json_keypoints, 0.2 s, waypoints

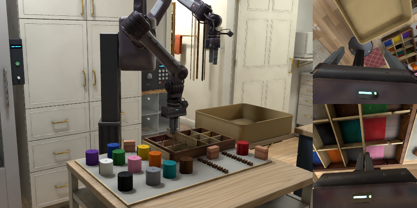R 217 -371 79, 0 0 -100, -84 -54 0, 3. L 441 -55 373, 0 0 -100, 0 -100 0, 110. Base. Camera 108 -1868 523, 2 98 -21, 100 -2 1
{"right": {"points": [216.8, -371.1, 199.0, 226.4, -364.8, 79.0, 207.1, -377.2, 79.0]}, "left": {"points": [441.2, -55.6, 493.3, 440.8, -120.2, 373.1, 440.8, 9.8, 373.5]}, "base": [0.0, 0.0, 0.000]}

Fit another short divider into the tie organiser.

{"right": {"points": [216.5, -371.0, 193.1, 224.9, -365.4, 73.1, 208.1, -376.2, 73.1]}, "left": {"points": [441.1, -55.5, 493.2, 440.9, -120.3, 373.0, 440.9, 9.7, 373.3]}, "base": [0.0, 0.1, 0.000]}
